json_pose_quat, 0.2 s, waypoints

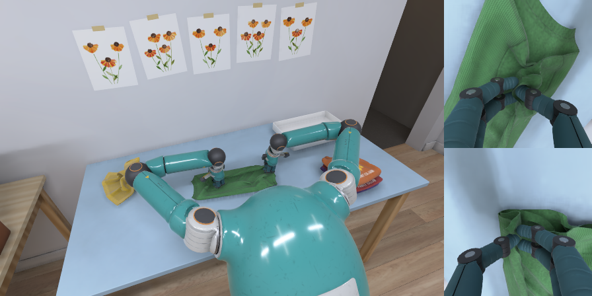R 482 -170 29, 37 0 -93, -92 14 -36, 0, tips 0 -6 142, 12 6 143, -12 6 144. L 470 104 38, 36 -1 -93, 89 31 34, 0, tips 0 5 141, 12 -7 144, -12 -6 144. Base. Camera -316 264 843, 77 -20 -60, -30 -95 -6
{"right": {"position": [0.482, -0.170, 0.029], "rotation": [0.141, -0.646, 0.740, -0.122], "gripper": 0.000, "thumb": [0.000, -0.006, 0.142], "index": [0.012, 0.006, 0.143], "middle": [-0.012, 0.006, 0.144]}, "left": {"position": [0.470, 0.104, 0.038], "rotation": [0.150, 0.580, 0.794, 0.105], "gripper": 0.000, "thumb": [0.000, 0.005, 0.141], "index": [0.012, -0.007, 0.144], "middle": [-0.012, -0.006, 0.144]}, "base": [0.000, 0.000, 0.000]}

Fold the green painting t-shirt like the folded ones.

{"right": {"position": [0.476, -0.170, 0.033], "rotation": [0.089, -0.651, 0.750, -0.077], "gripper": 0.012, "thumb": [0.000, -0.020, 0.146], "index": [0.012, 0.018, 0.147], "middle": [-0.012, 0.018, 0.147]}, "left": {"position": [0.462, 0.106, 0.042], "rotation": [0.095, 0.586, 0.802, 0.067], "gripper": 0.012, "thumb": [0.000, 0.019, 0.145], "index": [0.012, -0.018, 0.147], "middle": [-0.012, -0.018, 0.147]}}
